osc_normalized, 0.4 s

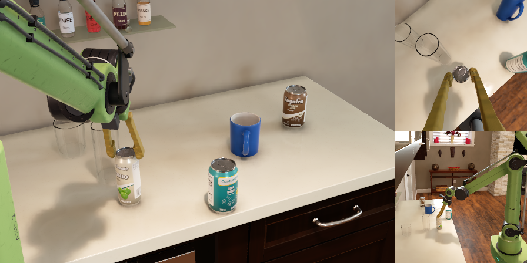R 570 -316 141, 36 -21 -91, -51 -86 0, 44. Camera -424 -46 747, 80 -36 -48, -41 -91 -1

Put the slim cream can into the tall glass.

[-0.001, 0.003, 0.092, 0.000, 0.000, 0.000, 0.32]
